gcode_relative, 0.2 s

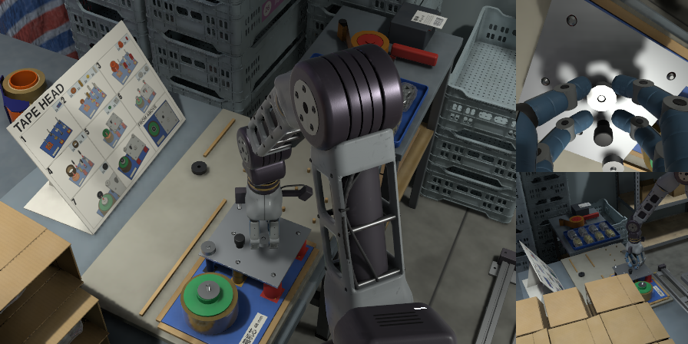R 612 -257 120, 0 0 -100, -50 87 -1, 18, tips 18 -17 146, 18 17 147, -18 17 147, -18 -17 146. Base. Camera 232 489 1169, 32 -61 -72, -89 -46 0

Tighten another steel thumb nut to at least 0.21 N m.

G91 G1 X-0.3 Y-0.2 Z-5.4 A0.1 B0.0 C1.1 S17.9
